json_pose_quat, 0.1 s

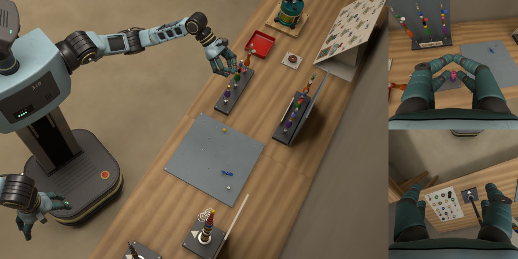R 499 -172 1132, 0 0 -100, 0 100 0, 112, tips 19 -66 131, 19 66 131, -19 66 131, -19 -66 131. L 424 651 1030, 80 12 -59, 16 -99 0, 0, tips 19 6 130, 19 -7 131, -19 -12 131, -19 14 131. Base. Camera 966 -86 2239, -32 34 -88, 66 75 5
{"right": {"position": [0.499, -0.172, 1.132], "rotation": [0.001, 0.000, -1.000, 0.000], "gripper": 0.112, "thumb": [0.019, -0.066, 0.131], "index": [0.019, 0.066, 0.131], "middle": [-0.019, 0.066, 0.131], "ring": [-0.019, -0.066, 0.131]}, "left": {"position": [0.424, 0.651, 1.030], "rotation": [0.034, -0.888, -0.071, -0.453], "gripper": 0.000, "thumb": [0.019, 0.006, 0.130], "index": [0.019, -0.007, 0.131], "middle": [-0.019, -0.012, 0.131], "ring": [-0.019, 0.014, 0.131]}, "base": [0.000, 0.000, 0.000]}

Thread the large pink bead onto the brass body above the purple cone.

{"left": {"position": [0.436, 0.654, 1.029], "thumb": [0.019, 0.004, 0.130], "index": [0.019, -0.004, 0.129], "middle": [-0.019, -0.006, 0.129], "ring": [-0.019, 0.008, 0.129]}}
